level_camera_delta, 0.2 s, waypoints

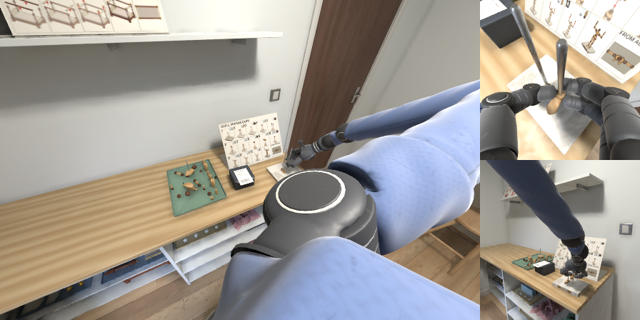R 290 644 746, -63 74 24, 40 3 92, 6, tips 0 -17 159, 15 6 159, -15 16 160. Base. Head -56 40. Camera 724, 0 64 76, 100 0 0

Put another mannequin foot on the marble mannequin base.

R500518499500500500494t500502499i500500500m500495498 B500500500 E501500
